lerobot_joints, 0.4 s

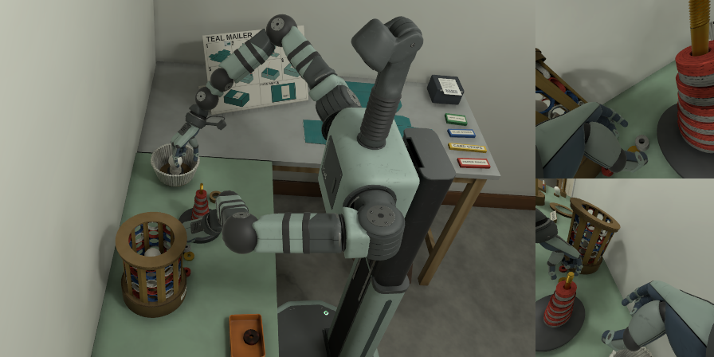R joints 131 60 15 105 9 -14 -69, 480 -295 201, -11 23 -97, 88 47 1, 31, tips 13 9 105, 12 69 105, 5 37 62, -8 34 55. L joints 82 -4 59 86 43 45 3, 466 -107 73, 2 -31 -95, -100 -6 0, 31, tips 13 -9 104, 13 -69 106, 5 -37 63, -8 -34 55. Torso joints 826. Base. Camera 495 928 1368, -16 -69 -70, -99 11 11
{"right_j1.pos": 131.5, "right_j2.pos": 60.1, "right_j3.pos": 15.4, "right_j4.pos": 105.2, "right_j5.pos": 9.2, "right_j6.pos": -14.1, "right_j7.pos": -68.7, "right_grip.pos": 38, "right_thumb_x.pos": 12.5, "right_thumb_y.pos": 9.2, "right_thumb_z.pos": 104.5, "right_index_x.pos": 12.1, "right_index_y.pos": 68.7, "right_index_z.pos": 105.4, "right_middle_x.pos": 5.5, "right_middle_y.pos": 36.9, "right_middle_z.pos": 61.9, "right_ring_x.pos": -8.1, "right_ring_y.pos": 33.9, "right_ring_z.pos": 55.4, "left_j1.pos": 81.7, "left_j2.pos": -4.3, "left_j3.pos": 59.4, "left_j4.pos": 86.2, "left_j5.pos": 43.4, "left_j6.pos": 44.5, "left_j7.pos": 3.2, "left_grip.pos": 38, "left_thumb_x.pos": 12.6, "left_thumb_y.pos": -9.3, "left_thumb_z.pos": 104.5, "left_index_x.pos": 12.8, "left_index_y.pos": -68.9, "left_index_z.pos": 105.6, "left_middle_x.pos": 5.2, "left_middle_y.pos": -36.6, "left_middle_z.pos": 62.7, "left_ring_x.pos": -8.3, "left_ring_y.pos": -33.9, "left_ring_z.pos": 55.2, "t1.pos": 826.2, "forward.pos": 0.0, "left.pos": 0.0, "turn_left.pos": 0.0}

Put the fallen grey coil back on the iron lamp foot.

{"right_j1.pos": 131.4, "right_j2.pos": 60.1, "right_j3.pos": 15.5, "right_j4.pos": 105.2, "right_j5.pos": 9.1, "right_j6.pos": -14.1, "right_j7.pos": -68.6, "right_grip.pos": 39, "right_thumb_x.pos": 12.6, "right_thumb_y.pos": 9.1, "right_thumb_z.pos": 104.5, "right_index_x.pos": 12.2, "right_index_y.pos": 68.0, "right_index_z.pos": 105.4, "right_middle_x.pos": 5.5, "right_middle_y.pos": 37.1, "right_middle_z.pos": 61.9, "right_ring_x.pos": -8.1, "right_ring_y.pos": 33.6, "right_ring_z.pos": 55.3, "left_j1.pos": 81.0, "left_j2.pos": -4.7, "left_j3.pos": 57.9, "left_j4.pos": 84.5, "left_j5.pos": 40.7, "left_j6.pos": 44.0, "left_j7.pos": 1.9, "left_grip.pos": 30, "left_thumb_x.pos": 12.6, "left_thumb_y.pos": -15.1, "left_thumb_z.pos": 104.0, "left_index_x.pos": 12.8, "left_index_y.pos": -63.6, "left_index_z.pos": 105.1, "left_middle_x.pos": 5.2, "left_middle_y.pos": -36.6, "left_middle_z.pos": 61.2, "left_ring_x.pos": -8.3, "left_ring_y.pos": -33.7, "left_ring_z.pos": 55.1, "t1.pos": 826.2, "forward.pos": 0.1, "left.pos": -0.1, "turn_left.pos": 0.0}
